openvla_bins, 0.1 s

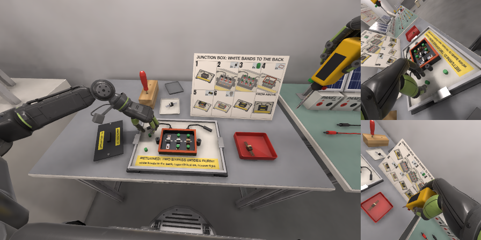R 405 -147 329, 0 67 75, -28 -72 64, 36, tips 18 21 124, 21 72 126, 4 72 125, -12 66 121, -28 67 109. L -139 44 544, 4 66 75, -100 -1 6, 22, tips 15 -28 124, 24 -65 126, 6 -65 125, -10 -40 64, -22 -39 59. Base. Head 4 48. Camera 480, 0 -66 -75

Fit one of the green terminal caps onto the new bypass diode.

128 128 128 128 128 128 56 128 128 128 128 128 128 128 128 128 128 128 128 128 128 128 128 128 128 128 128 128 59 128 128 128 128 128 128 128 128 128 128 128 129 128 128 128 128 128 128 128 128
